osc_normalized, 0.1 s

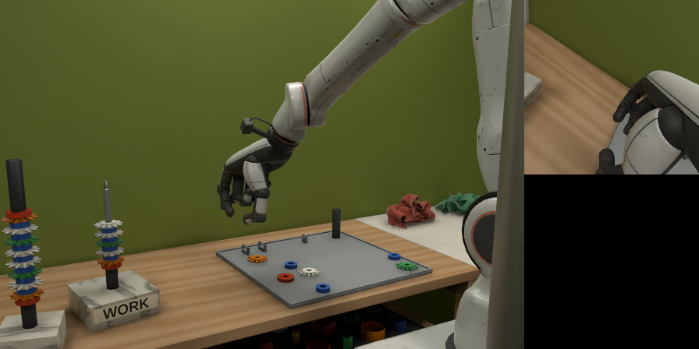R 599 176 147, -1 17 -98, 99 15 2, 30, tips 23 31 156, 23 102 158, 9 62 105, -14 57 94, -30 56 85. Base. Camera -384 588 448, 89 -42 -19, -43 -90 -1

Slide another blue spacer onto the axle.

[-0.012, -0.145, -0.029, 0.003, 0.011, -0.015, 0.56, 0.000, 0.000, 0.000, 0.000, 0.000, 0.000, 0.000, 0.000, 0.000, 0.000, 0.000, 0.000, 0.000, 0.000, 0.000, 0.000, 0.000, 0.000]
